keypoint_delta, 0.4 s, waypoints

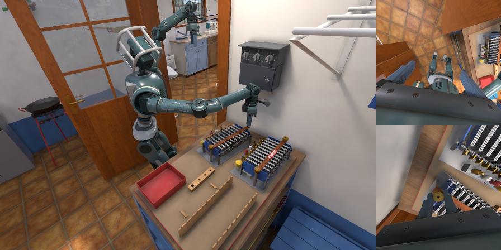R 311 623 882, 0 100 0, -13 0 -99, 25. L 19 235 1316, 0 100 0, 14 0 -99, 110. Base. Camera 1683, -5 57 82, 100 9 0

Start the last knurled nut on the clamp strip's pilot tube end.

R497508503497500475503500524 L500500500 B500500500
